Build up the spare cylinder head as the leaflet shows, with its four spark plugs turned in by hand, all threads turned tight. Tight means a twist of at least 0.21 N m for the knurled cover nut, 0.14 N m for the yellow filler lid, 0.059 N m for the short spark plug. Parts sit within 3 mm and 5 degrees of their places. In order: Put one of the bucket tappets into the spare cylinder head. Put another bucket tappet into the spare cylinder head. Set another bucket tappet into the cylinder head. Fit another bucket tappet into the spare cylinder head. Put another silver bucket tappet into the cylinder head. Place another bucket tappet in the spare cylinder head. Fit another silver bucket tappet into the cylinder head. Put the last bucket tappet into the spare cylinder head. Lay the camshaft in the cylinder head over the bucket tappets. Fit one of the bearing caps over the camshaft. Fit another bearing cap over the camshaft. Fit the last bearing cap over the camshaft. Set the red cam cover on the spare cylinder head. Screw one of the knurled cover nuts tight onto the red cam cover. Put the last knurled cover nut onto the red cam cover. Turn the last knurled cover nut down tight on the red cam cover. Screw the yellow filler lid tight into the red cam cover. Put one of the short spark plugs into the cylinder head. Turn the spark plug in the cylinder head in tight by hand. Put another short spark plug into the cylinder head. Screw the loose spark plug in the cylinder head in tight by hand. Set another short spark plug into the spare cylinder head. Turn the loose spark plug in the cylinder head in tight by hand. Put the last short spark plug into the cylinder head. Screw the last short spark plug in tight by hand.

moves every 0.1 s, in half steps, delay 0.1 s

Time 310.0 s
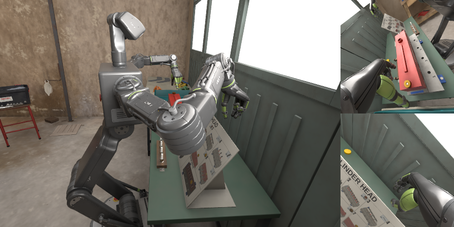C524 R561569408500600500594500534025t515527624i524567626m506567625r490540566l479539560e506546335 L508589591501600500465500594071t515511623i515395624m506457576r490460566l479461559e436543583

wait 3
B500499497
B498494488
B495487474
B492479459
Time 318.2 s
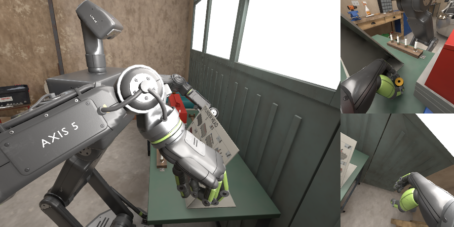C524 R514569313500600500598500482025t515527624i524567626m506567625r490540566l479539560e430546277 L528644479453586519542503591014t515475624i515437626m507456574r490460566l478461560e507564514

Lt500492498i501508497m500500499r500500499l500500498
L500494500t501487497i502513496m500500497r500500497l501500497
L506478501t501485496i502514495
L512460501t501484496i502515495m500500497r500500497l501499497
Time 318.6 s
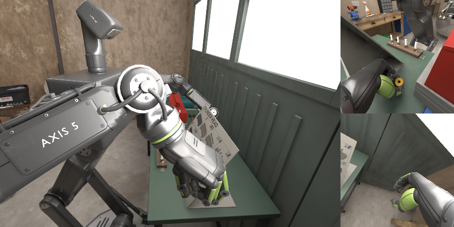C524 R514569313500600500598500482025t515527624i524567626m506567625r490540566l479539560e430546277 L528643479453586519542503591012t515475624i515439625m507456572r490460564l479461558e507564514

L524454503m500500497r500500497
L532456504m500500497l501500498e518484484
L535458508t502485496m500500497r500500497l500500498e516482482
L533458512
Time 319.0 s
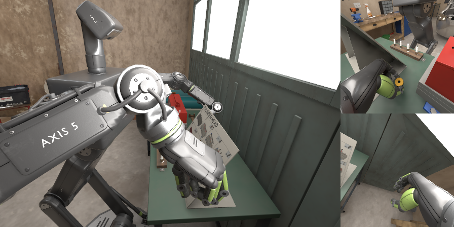C524 R514569313500600500598500482025t515527624i524567626m506567625r490540566l479539560e430546277 L534634480453586519542503591012t515474624i515439625m507456569r490460561l479460555e508560513

L526456515m500500497r500500497l500500498
L520456518
L511458529m500500497r500499498l500499498
L502464538
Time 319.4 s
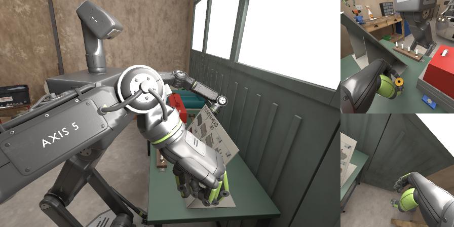C524 R514569313500600500598500482025t515527624i524567626m506567625r490540566l479539560e430546277 L540625483453587519542503591012t515474624i515439625m507456566r491460558l479461553e510557511

L497466542m500500497r499499499
L494464540
L491464525500492500500m500499498r499499499l500499499
L491466511500482500500e481478524
